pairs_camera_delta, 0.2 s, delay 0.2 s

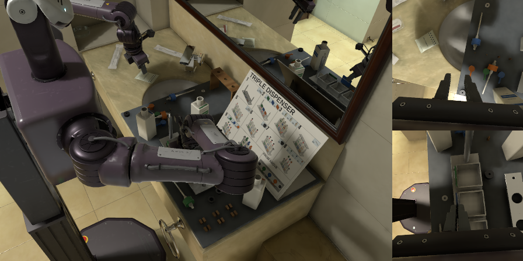R -60 84 1248, -22 35 91, 87 -36 35, 3. L -227 -261 1401, 10 44 89, 58 70 -41, 27. Base. Camera 1080, 1 -68 -73

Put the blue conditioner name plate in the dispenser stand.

R: position x=-1 y=+4 z=+5 grip=-3 | L: position x=+0 y=+0 z=+0 rotation rx=+0.1 ry=+0.0 rz=+0.0 | base forward=+0 left=+0 turn_left=+0.0
